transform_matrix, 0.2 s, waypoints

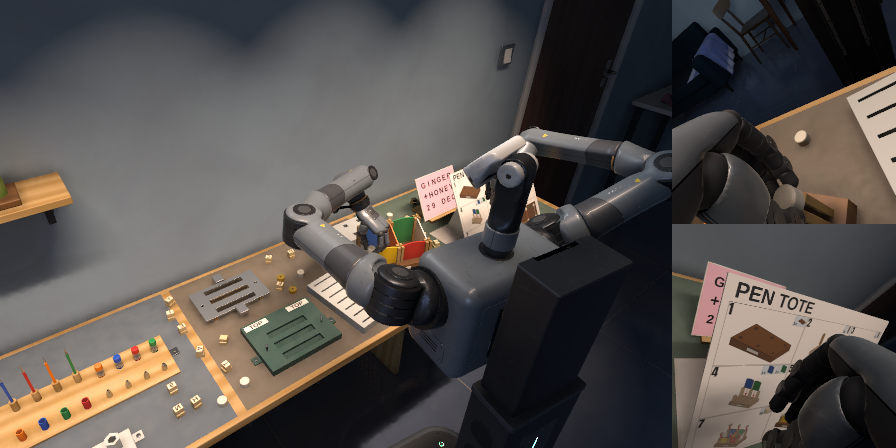R 419 -400 242, -1 0 -100, 82 -57 -1, 15, tips 17 31 124, 25 63 125, 6 62 125, -13 41 66. L 512 -22 114, 2 0 -100, 86 51 2, 15, tips 16 -29 123, 25 -61 124, 6 -61 124, -14 -43 57. Base. Camera -445 654 1012, 71 -41 -57, -48 -88 2
right matrix: 0.574 0.819 -0.011 0.419 0.819 -0.574 -0.004 -0.400 -0.010 -0.006 -1.000 0.242; gripper: 0.015; thumb: 0.017 0.031 0.124; index: 0.025 0.063 0.125; middle: 0.006 0.062 0.125; ring: -0.013 0.041 0.066
left matrix: -0.514 0.858 0.025 0.512 0.858 0.514 -0.001 -0.022 -0.013 0.021 -1.000 0.114; gripper: 0.015; thumb: 0.016 -0.029 0.123; index: 0.025 -0.061 0.124; middle: 0.006 -0.061 0.124; ring: -0.014 -0.043 0.057
base: 0.000 0.000 0.000

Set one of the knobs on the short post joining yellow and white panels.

right middle: 0.006 0.063 0.125
left matrix: -0.514 0.858 0.025 0.512 0.858 0.514 -0.001 -0.021 -0.013 0.021 -1.000 0.114; gripper: 0.000; thumb: 0.018 -0.047 0.118; index: 0.024 -0.053 0.121; middle: 0.006 -0.052 0.120; ring: -0.013 -0.043 0.056
